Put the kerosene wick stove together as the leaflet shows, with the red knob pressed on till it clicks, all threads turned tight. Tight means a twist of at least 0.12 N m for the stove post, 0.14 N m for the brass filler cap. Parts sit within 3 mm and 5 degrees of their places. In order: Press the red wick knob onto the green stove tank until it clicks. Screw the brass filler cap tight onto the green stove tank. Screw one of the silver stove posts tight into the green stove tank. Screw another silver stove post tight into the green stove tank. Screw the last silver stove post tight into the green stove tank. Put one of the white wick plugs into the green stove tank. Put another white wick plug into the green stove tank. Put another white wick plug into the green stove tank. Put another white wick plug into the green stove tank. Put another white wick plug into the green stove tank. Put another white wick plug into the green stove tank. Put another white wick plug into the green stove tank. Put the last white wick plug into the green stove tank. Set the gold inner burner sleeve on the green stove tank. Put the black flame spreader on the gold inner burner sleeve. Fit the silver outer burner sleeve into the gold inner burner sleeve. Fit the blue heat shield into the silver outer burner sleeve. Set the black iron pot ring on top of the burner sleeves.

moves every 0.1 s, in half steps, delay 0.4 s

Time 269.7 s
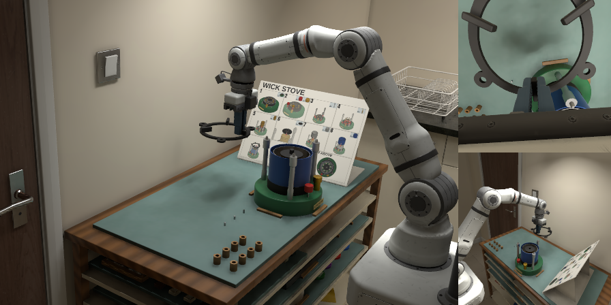C521 R513650676500600500561500580008e581571616

R601486459500496500500
R598490456502496499500
R597496454502496499500
R590510455
R576522461500498500500
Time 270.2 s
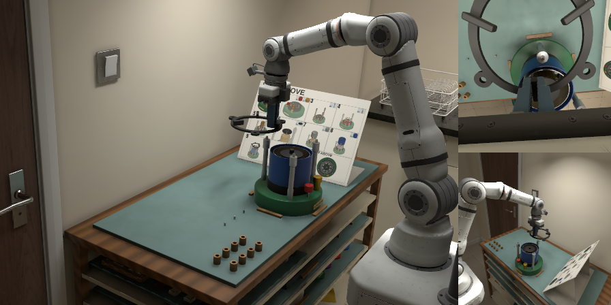C521 R539644672500600500558500582008e598560607

R548528476
R521526491
R504516499
hold
hold
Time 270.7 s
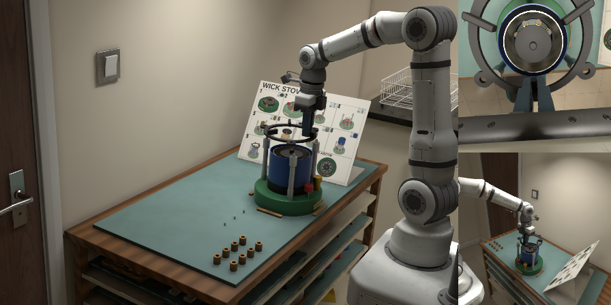C521 R562646660500600500555500583008e614553592

hold
R500498500
R498502501
R498506501501498502500
R498510501
R500510500
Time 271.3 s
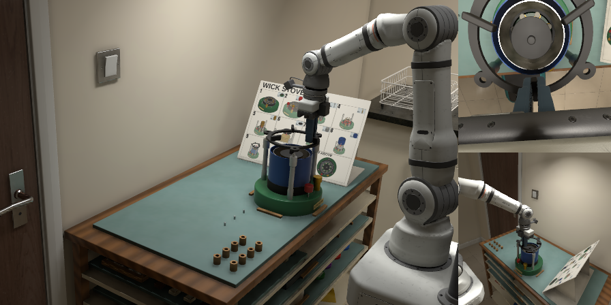C521 R564650660501600500555500583008e615552591

R500508500
R500508500
R500508500
R500508500
R502508499
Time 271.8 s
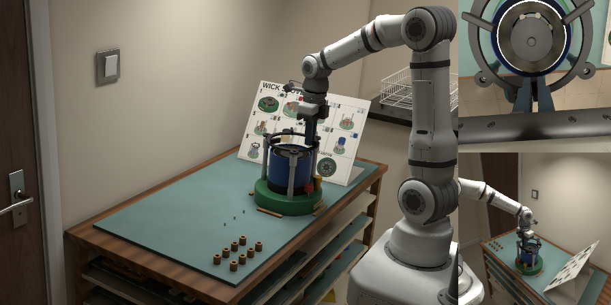C521 R564652660500600500555500584008e614553592

R502508499
hold
R500498500
hold
hold
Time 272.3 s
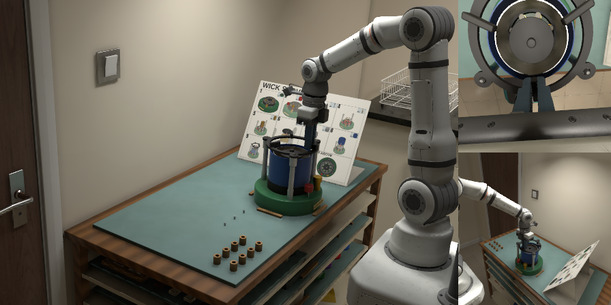C521 R564655660500600500555500584008e613553593

hold
hold
hold
R500498500501500502510
R500500500500500500508
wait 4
R500496500500500500540
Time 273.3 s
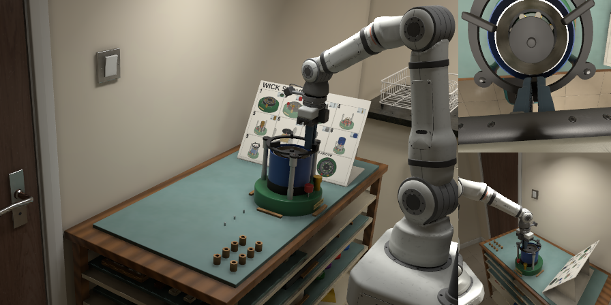C521 R564655660500600500555500584010e613553593

R500482500500500500540
R502462499500500500540
R510436490500500500535
R516418479
R525418464
R531432456
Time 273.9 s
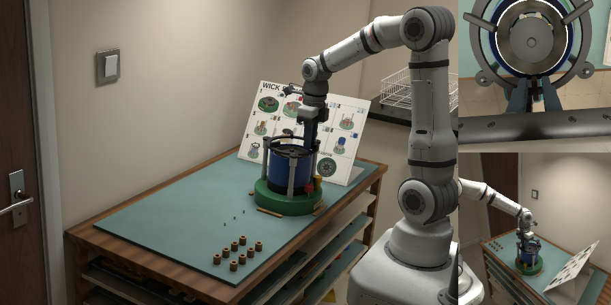C521 R564653660500600500555500584025e614553592

R526462463
R517488476
R507500489
hold
hold
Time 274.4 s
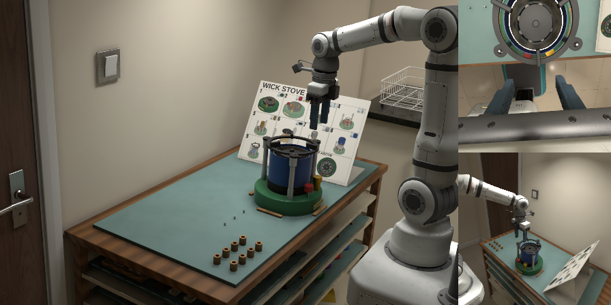C521 R569634653500600501555500584060e623551580

hold
hold
hold
hold
hold
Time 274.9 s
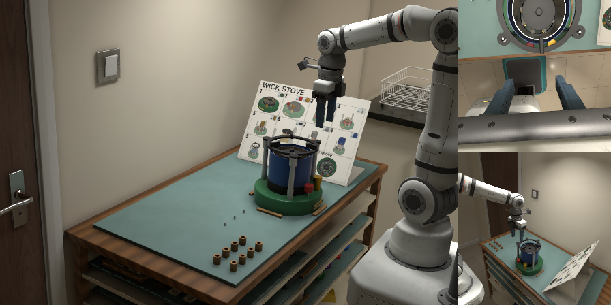C521 R571632650500600500555500584060e626551577

hold
hold
hold
hold
hold
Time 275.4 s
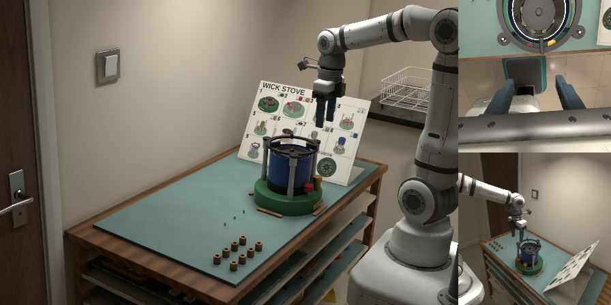C521 R571632650500600500555500584060e625551577

done
